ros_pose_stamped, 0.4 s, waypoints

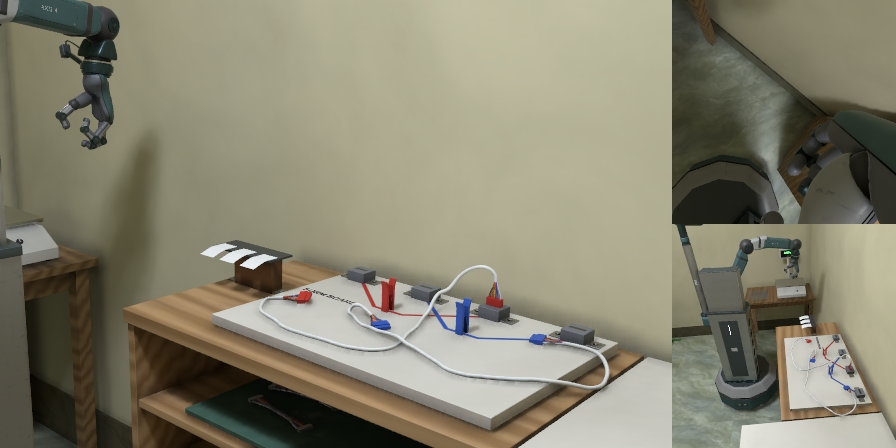R 227 -419 249, -3 73 -69, -6 -69 -72, 24, tips 17 20 107, 16 74 108, 6 44 74. Base. Camera -1404 406 505, 70 -67 -24, -69 -72 2
pose: {position: {x: 0.2273, y: -0.4193, z: 0.2491}, orientation: {x: -0.919, y: 0.021, z: 0.023, w: 0.394}}
gripper: {position: 0.0239}
thumb: {thumb_x: 0.0166, thumb_y: 0.0199, thumb_z: 0.1069}
index: {index_x: 0.0165, index_y: 0.0740, index_z: 0.1076}
middle: {middle_x: 0.0065, middle_y: 0.0437, middle_z: 0.0744}
base: {forward: 0.0000, left: 0.0000, turn_left: 0.000}

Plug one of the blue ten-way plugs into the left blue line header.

pose: {position: {x: 0.2262, y: -0.4199, z: 0.2492}, orientation: {x: -0.919, y: 0.021, z: 0.023, w: 0.394}}
gripper: {position: 0.0241}
thumb: {thumb_x: 0.0165, thumb_y: 0.0198, thumb_z: 0.1069}
index: {index_x: 0.0165, index_y: 0.0741, index_z: 0.1076}
middle: {middle_x: 0.0065, middle_y: 0.0438, middle_z: 0.0744}
base: {forward: 0.0076, left: -0.0004, turn_left: -0.086}
